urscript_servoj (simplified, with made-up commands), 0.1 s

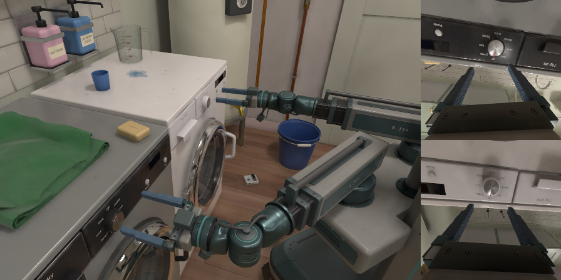R joints -40 29 29 82 -7 -82, 566 297 819, 69 72 -2, -72 69 0, 80. L joints 102 13 14 -91 60 104, 134 748 819, 74 67 -2, -66 72 -23, 80. Torso joints 334. Camera -332 817 1306, 74 -39 -56, -46 -89 1
right: servoj([-0.6957, 0.029, 0.029, 1.4362, -0.1153, -1.4360])
right: rq_move(0)
left: servoj([1.7876, 0.013, 0.014, -1.5888, 1.0484, 1.8110])
left: rq_move(0)
set_torso([0.334])

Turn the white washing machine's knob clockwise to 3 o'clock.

right: servoj([-0.6944, 0.029, 0.029, 1.4973, -0.1154, -1.4964])
left: servoj([1.7884, 0.013, 0.014, -1.5644, 1.0492, 1.7987])
set_torso([0.306])
